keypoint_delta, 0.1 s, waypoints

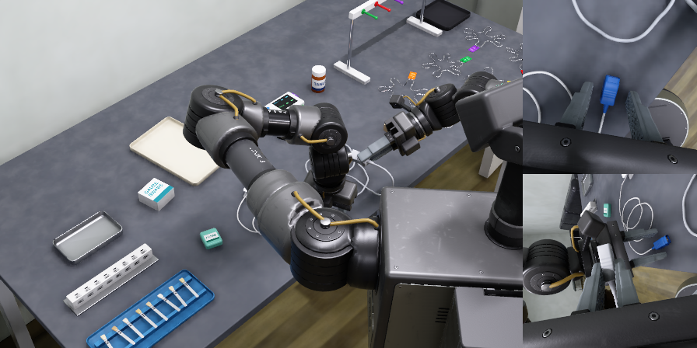R 210 1100 1184, -84 43 -33, 28 87 41, 14. L 140 1240 1151, 8 98 18, 91 1 -42, 42. Camera 1262, -1 70 72, 100 1 0

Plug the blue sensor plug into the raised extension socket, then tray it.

R500500499504512507496488496 L499508501502500502502500502
